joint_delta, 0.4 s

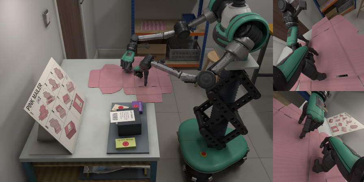R joints 54 7 -29 43 70 -64 -72, 622 -35 16, 11 18 -98, 27 94 21, 29, tips 16 17 107, 16 78 108, 6 44 75, -10 40 66, -21 39 60. L joints 41 20 -36 78 62 -72 -46, 531 58 16, 1 0 -100, -30 95 0, 51, tips 15 -2 124, 15 -91 125, 6 -44 73, -10 -40 65, -21 -39 59. Torso joints 306. Base. Camera 575 1402 901, 0 -81 -58, -100 0 0

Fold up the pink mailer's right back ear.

R511520508518505472511499t500499499i500501500m500500500r500500500l500500500 L500492487472486505496502t500501500i500498500m500500500r500500500l500500500 T499 B500500500
